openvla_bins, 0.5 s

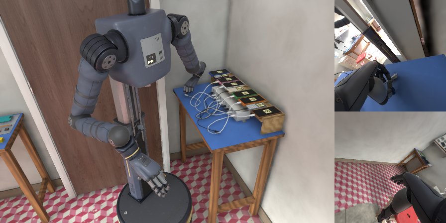R -53 261 821, 5 84 54, 88 22 -43, 96, tips 15 -12 123, 21 106 124, 4 106 125, -13 107 122, -28 104 102. L 160 -135 1698, -2 85 53, 72 -35 60, 0, tips 18 -39 103, 19 -55 105, 6 -43 73, -10 -40 65, -21 -39 59. Base. Camera 830, -5 -84 -54

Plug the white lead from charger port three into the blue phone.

128 128 128 128 128 128 255 128 128 128 128 128 128 128 128 128 128 128 128 128 128 128 127 130 130 127 127 126 0 127 132 131 127 124 131 128 128 129 128 128 129 128 128 129 128 128 128
